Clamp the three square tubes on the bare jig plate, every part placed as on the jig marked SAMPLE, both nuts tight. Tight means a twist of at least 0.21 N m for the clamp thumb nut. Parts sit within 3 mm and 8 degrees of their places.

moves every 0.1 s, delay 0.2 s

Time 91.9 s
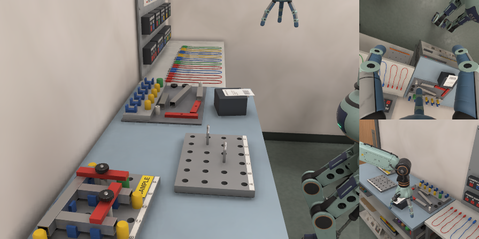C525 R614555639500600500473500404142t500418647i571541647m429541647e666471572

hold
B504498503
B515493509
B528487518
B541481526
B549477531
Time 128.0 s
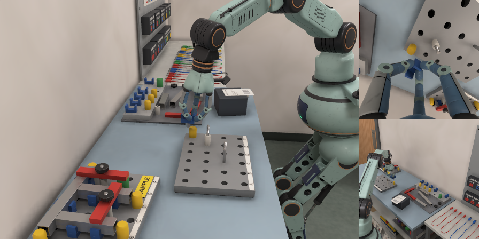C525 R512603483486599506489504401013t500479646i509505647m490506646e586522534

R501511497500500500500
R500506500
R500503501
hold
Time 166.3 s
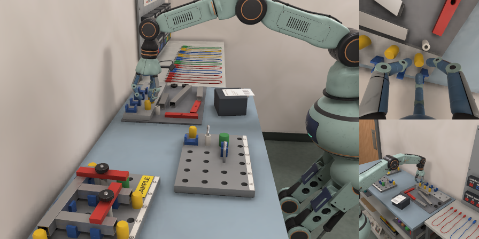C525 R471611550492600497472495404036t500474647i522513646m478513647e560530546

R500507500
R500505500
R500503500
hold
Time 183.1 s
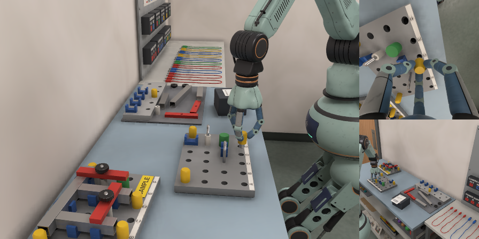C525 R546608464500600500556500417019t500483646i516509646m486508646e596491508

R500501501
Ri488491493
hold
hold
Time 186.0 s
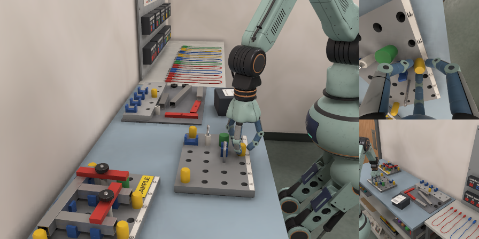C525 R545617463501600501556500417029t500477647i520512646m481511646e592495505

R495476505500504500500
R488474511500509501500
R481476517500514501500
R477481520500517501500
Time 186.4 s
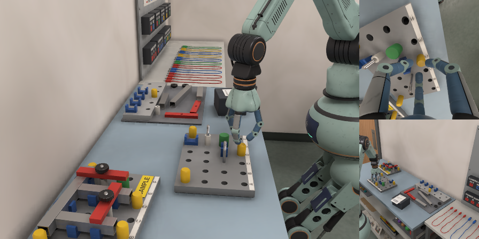C525 R544608465501600500552500415030t500477647i520512646m481511646e595492508

R475485522500519502500
R475488523500519502500
R475491523500518502500
R474493523500518502500
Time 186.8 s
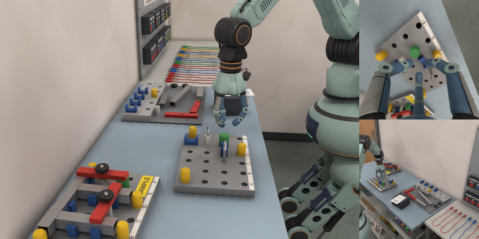C525 R535601473499600500532500405030t500477647i520512646m481511646e595489514

R475495523500519502500
R474495523500519502500
R475496522500519503500
R475497522499519503500
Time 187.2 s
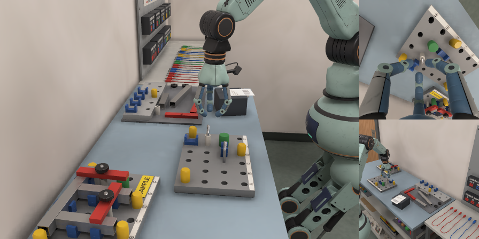C525 R523597484496600500501500400030t500477647i520512646m481511646e592490518

R475497523499519502500
R475498523499519502500
R475499523499518503500
R475500523499519503500
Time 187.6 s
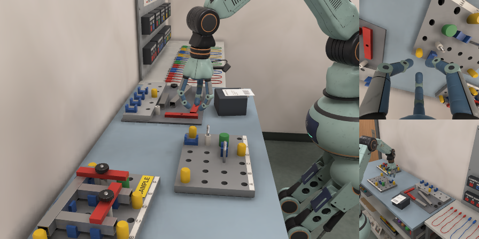C525 R513596493493600500476499403030t500477647i520512646m481511646e588492522

R475499523498519502500
R475500523498518502500
R475501522499518503500
R475502522499519503500
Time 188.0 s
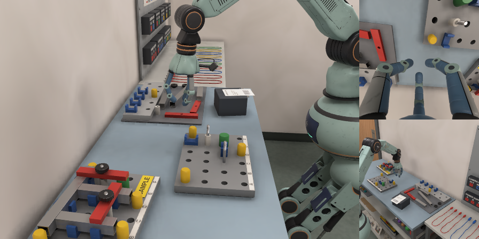C525 R501595504490600500447495415030t500477647i520512646m481511646e584496525

R475502523498519502500
R475502523497519502500
R474503523498519503500
R475504522498518503500
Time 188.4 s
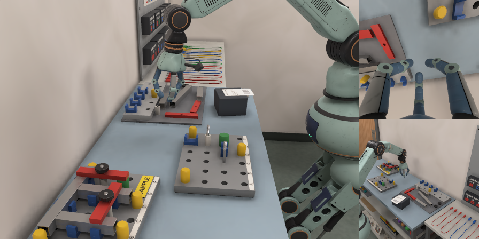C525 R491596513488599501428492431030t500477647i520512646m481511646e578501529

R475505522497518503500
R475505523497518503500
R475506523497519503500
R475507523497519502500
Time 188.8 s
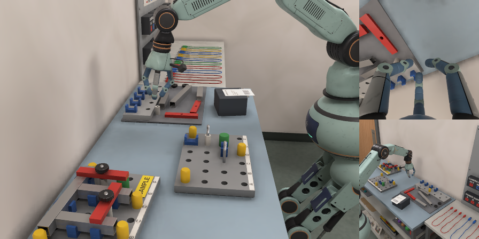C525 R479598524484599501411486457030t500477647i520512646m481511646e572508532

R475509522497518502500
R475511523497519503500
R477512521498517503500
R479513519498515502500
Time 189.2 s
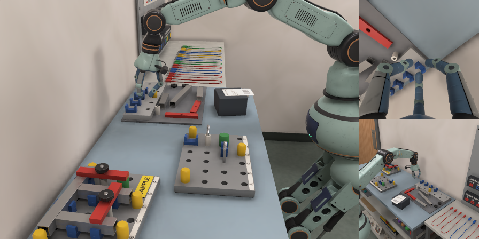C525 R468601534482598501403482485030t500477647i520512646m481511646e565519536

R483515515498512502500
R487517511498509502500
R492514506499506502500
R496510503
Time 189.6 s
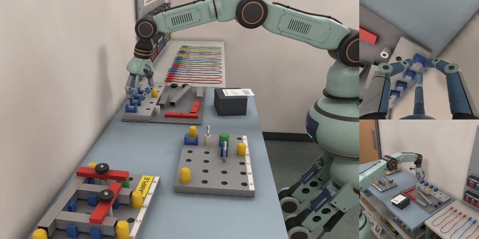C525 R460607542479598502402479506030t500477647i520512646m481511646e560532540

R499506501
R500503500
R500501500
hold
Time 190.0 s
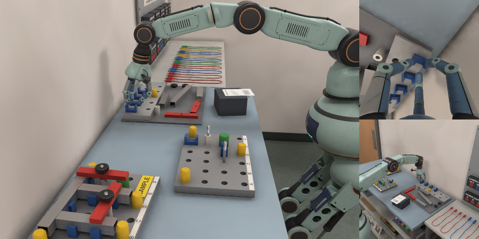C525 R458611543478598502403478510030t500477647i520512646m481511646e558537541

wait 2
R500503500
R500506500
R500508500
R500509500
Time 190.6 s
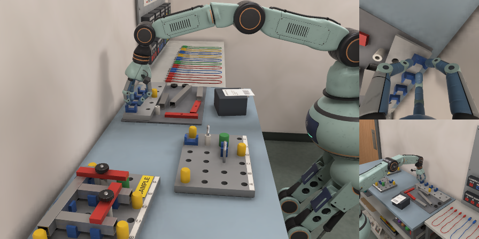C525 R458612543478598502403478510030t500477647i520512646m481511646e558537541

R500509500
R500508500
R500505500
R500503500
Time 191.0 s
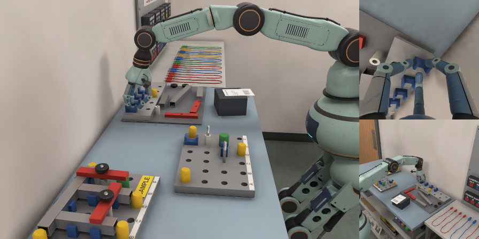C525 R458615543478598502403478510030t500477647i520512646m481511646e558539541

hold
hold
hold
Rt500505500i496497500m504498500
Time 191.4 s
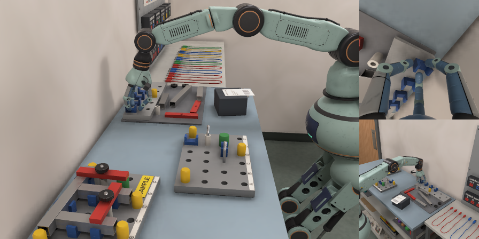C525 R458617543478598502403478510030t500477647i520512646m481511646e558539541

hold
Rt500505500
Rt500505500i496498500m504498500
Rt500505500i496498500m504498500
Rt500500499i496498500m504498500
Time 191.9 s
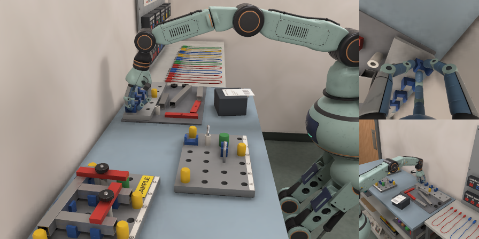C525 R458617543478598502403478510020t500482647i516509646m484509646e558539541

Rt500499499i496497500m504498500
Ri496497500m504498500
Ri496497500m504498500
Ri495497500m504497500
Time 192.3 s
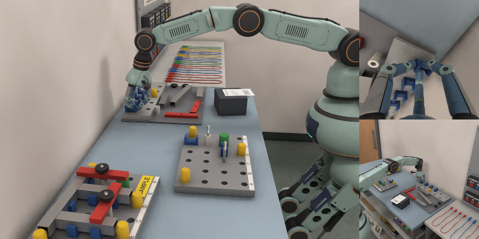C525 R458617543478598502403478510013t500483646i512507647m489507646e558539541

Ri495497500m504497500
Ri499500499m505497500
Ri496498498m503498499
Rt500504499i492496496m506496496
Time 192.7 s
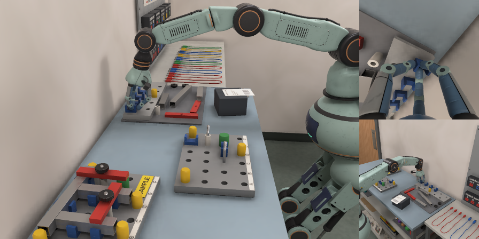C525 R458616543478598502403478510010t500482647i509505648m491505647e558539541

Rt500507497i491494495m508495494
hold
R500500500i492495495
R500497500
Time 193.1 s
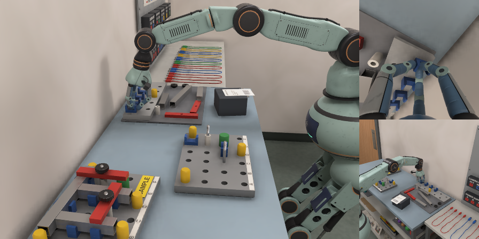C525 R458617543478598502403478510005t500483646i506504646m493504646e558539541

R500493500
R500489500
R501485498500501500500
R504480495499503499500
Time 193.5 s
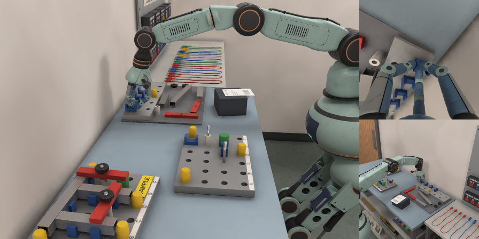C525 R458615543478598502403478510005t500484646i506504646m493504646e558538541

R508479489499506499500
R514481482499510499500
R520484475499514498500
R524487470499517498500
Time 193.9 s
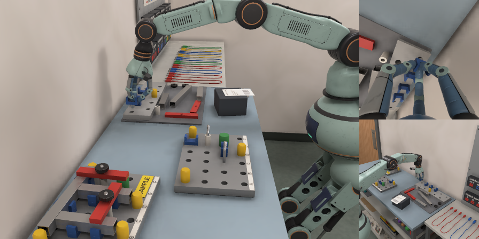C525 R461607539479598503404479517005t500484646i506504646m493504646e559533539

R525489468498518498500
R526491467498518498500
R526493467499519498500
R526494467499519498500
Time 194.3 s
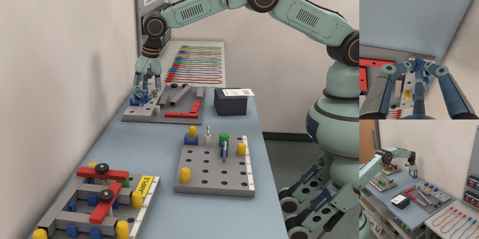C525 R471601527482598505411482541005t500484646i506504646m493504646e565519533

R526496467499519498500
R526497467499519498500
R525498467499519498500
R525498467499519498500
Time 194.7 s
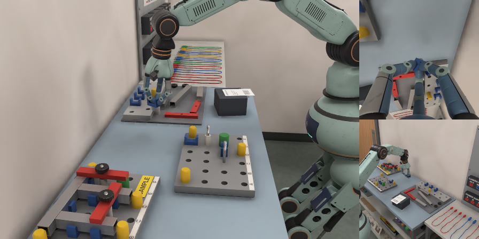C525 R483599512486599508426484565005t500484646i506504646m493504646e571511526

R525499467500518498500
R526500467500518499500
R526501467500519499500
R526502467500519499500
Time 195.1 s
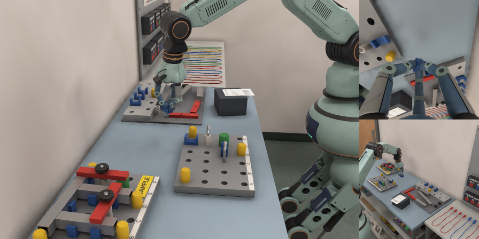C525 R493599498491599511446486583005t500484646i506504646m493504646e575507519

R526504467501519499500
R525505467501519499500
R525506467501519499500
R526508467501519499500
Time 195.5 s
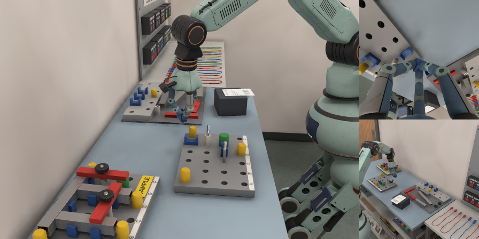C525 R505600483495599514472485595005t500483646i506504646m493504646e579505512

R525510469501518500500
R522512472501516500500
R517513478501512500500
R512514484500509500500
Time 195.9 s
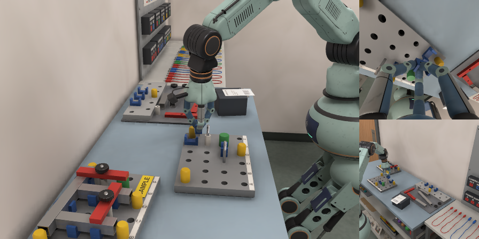C525 R516604469499599516498484599005t500483646i506504646m493504646e582506504

R507513491500506500500
R503509496
R501506499
hold
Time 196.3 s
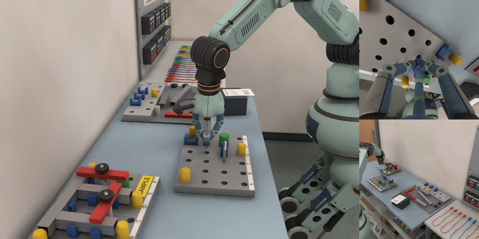C525 R520609463501599517510483598005t500483646i506504646m493504646e582509500

R500501500
hold
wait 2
R500503501
R500506501500500499500
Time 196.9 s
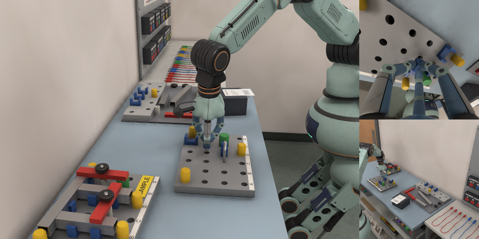C525 R520611463501599517510483598005t500483646i506504646m493504646e582510499

R500507500
R500505500
R500506500
R500507500
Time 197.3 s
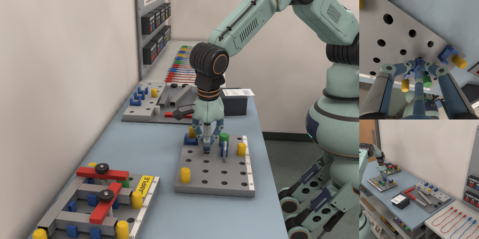C525 R520613463502599517510483598005t500483646i506504646m493504646e581511499

R500507500
R500507500
R500506500
R500505500
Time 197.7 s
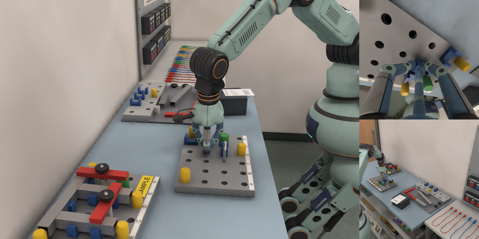C525 R520616463502599517510483598005t500483646i506504646m493504646e580512499

hold
Ri493495496
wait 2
Rt500505498i495496496m506497496
Rt500501499i502500499m499501499
Rt500497500i510505500m491505500
Rt500496501i512506501m489506501
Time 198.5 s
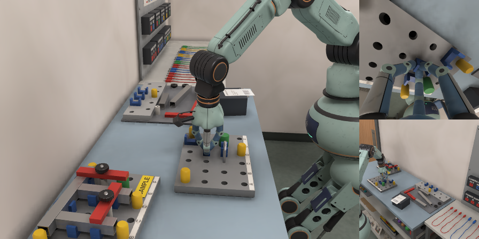C525 R520618464502599517510483598005t500483646i506504646m493504646e580513498

Rt500496501i512506501m490505501
Ri506503501
Rt500499500
hold
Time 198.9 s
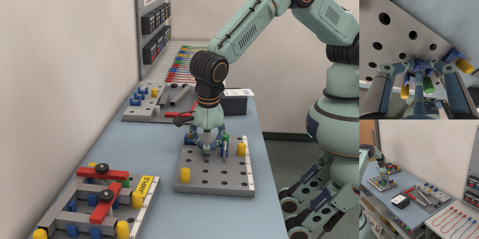C525 R520618464502599517510483598023t500480647i516509646m484509646e580513498

R500498500
R500495500
R500488500
R500481500
R498475505500501500500
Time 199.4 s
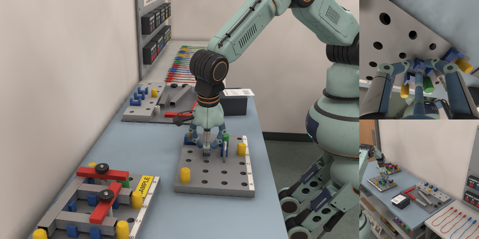C525 R520617464502599517510483598027t500479647i519511647m481511647e580513498

R493471514500503501500
R488470525499505501500
R483473536498506501500
R479479543498507501500
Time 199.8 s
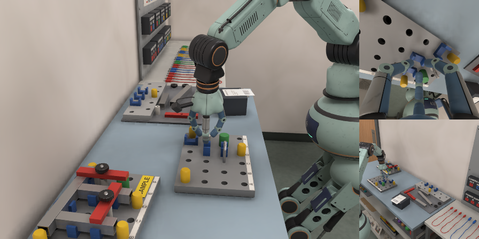C525 R519607466502599517512483598027t500479647i519510647m481511647e582508501

R477486546498509501500
R476491548498509501500
R477495548498508501500
R477497549498508502500
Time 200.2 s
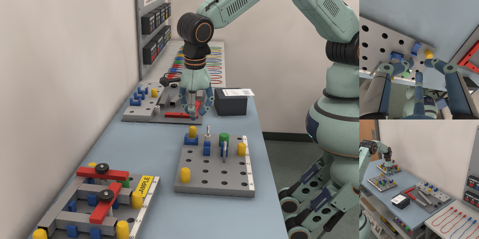C525 R511597484501599513523487596027t500479647i519510647m481511647e582502512

R476500548498509502500
R476502548498509501500
R477505548498509501500
R477507548498508501500
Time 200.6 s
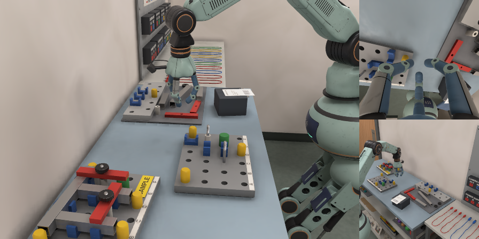C525 R501596504501600509536491593027t500479647i519510647m481511647e578503522

R477510547498508501500
R477513547498508501500
R478516546498508501500
R480518541498508501500
